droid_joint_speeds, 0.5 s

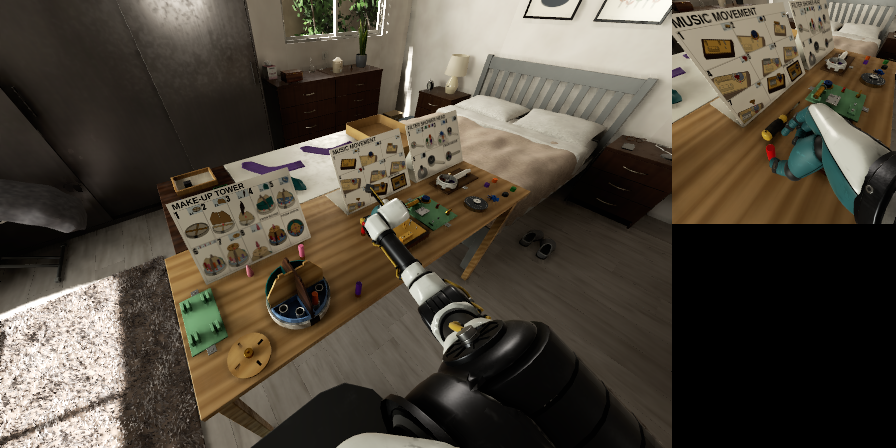R joints 17 34 73 7 -49 83, 556 -553 132, 54 18 -82, 32 -95 1, 26, tips 15 19 124, 15 75 125, 7 44 74, -10 40 66, -22 39 60. Torso joints 433. Base. Head -34 43. Camera 61 -53 741, 60 -41 -68, -56 -83 0

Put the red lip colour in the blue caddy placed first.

[0.36, -0.21, -0.77, -0.16, 0.45, -0.13, 0.73, 0.000, 0.000, 0.000, 0.000, 0.000, 0.000, 0.000, 0.000, 0.000, 0.000, 0.000, 0.000, 0.000, 0.000, 0.000, 0.000, 0.000, 0.000, 0.000, 0.00, 0.00]
